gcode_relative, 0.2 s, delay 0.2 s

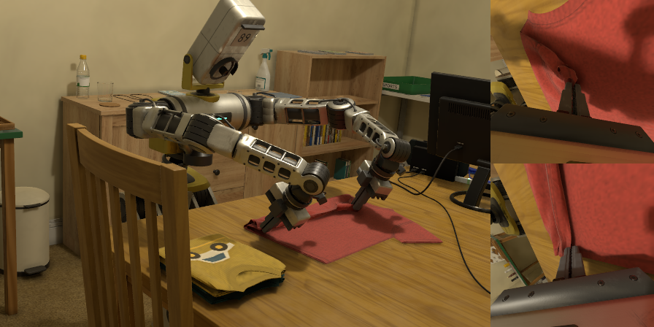R 464 -121 775, -64 -1 -77, 77 2 -64, 2. L 496 217 784, -47 -1 -88, 81 -39 -43, 4. Base. Camera 1417 -1162 1302, -69 68 -25, 69 72 8

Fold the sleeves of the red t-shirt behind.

T1 G91 G1 X3.5 Y-0.5 Z-0.5 A0.2 B-1.1 C0.0 S12.1
T2 G91 G1 X2.8 Y-0.4 Z-1.2 A-0.4 B-0.3 C0.0 S12.2
